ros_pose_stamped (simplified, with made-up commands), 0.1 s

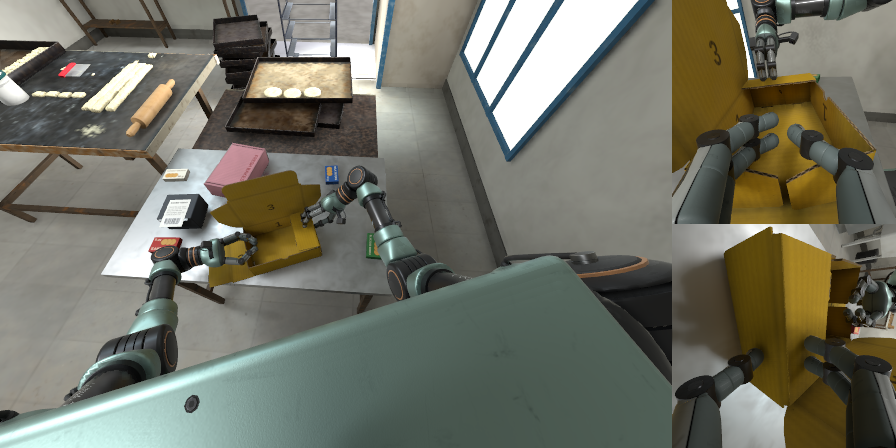R 518 -48 71, -2 73 -68, -3 68 73, 40, tips 0 -29 146, 12 28 146, -12 28 147. L 485 155 74, 2 -99 -17, -99 1 -16, 8, tips 0 12 144, 12 -13 147, -12 -12 146. Base. Camera 115 -20 736, 49 -14 -86, -28 -96 0
right_pose: {position: {x: 0.5183, y: -0.0477, z: 0.0706}, orientation: {x: 0.017, y: -0.916, z: -0.401, w: 0.006}}
right_gripper: {position: 0.0397}
right_thumb: {thumb_x: 0.0000, thumb_y: -0.0289, thumb_z: 0.1457}
right_index: {index_x: 0.0115, index_y: 0.0278, index_z: 0.1464}
right_middle: {middle_x: -0.0115, middle_y: 0.0278, middle_z: 0.1466}
left_pose: {position: {x: 0.4853, y: 0.1546, z: 0.0738}, orientation: {x: 0.501, y: -0.578, z: 0.494, w: 0.413}}
left_gripper: {position: 0.0077}
left_thumb: {thumb_x: 0.0000, thumb_y: 0.0119, thumb_z: 0.1440}
left_index: {index_x: 0.0115, index_y: -0.0134, index_z: 0.1465}
left_middle: {middle_x: -0.0115, middle_y: -0.0122, middle_z: 0.1459}
base: {forward: 0.0000, left: 0.0000, turn_left: 0.000}

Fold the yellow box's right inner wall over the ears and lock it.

right_pose: {position: {x: 0.5230, y: -0.0437, z: 0.0576}, orientation: {x: 0.017, y: -0.945, z: -0.326, w: 0.007}}
right_gripper: {position: 0.0211}
right_thumb: {thumb_x: 0.0000, thumb_y: -0.0219, thumb_z: 0.1437}
right_index: {index_x: 0.0115, index_y: 0.0236, index_z: 0.1454}
right_middle: {middle_x: -0.0115, middle_y: 0.0226, middle_z: 0.1456}
left_pose: {position: {x: 0.4827, y: 0.1551, z: 0.0659}, orientation: {x: 0.497, y: -0.576, z: 0.500, w: 0.413}}
left_gripper: {position: 0.0129}
left_thumb: {thumb_x: 0.0000, thumb_y: 0.0164, thumb_z: 0.1451}
left_index: {index_x: 0.0115, index_y: -0.0133, index_z: 0.1467}
left_middle: {middle_x: -0.0115, middle_y: -0.0140, middle_z: 0.1467}
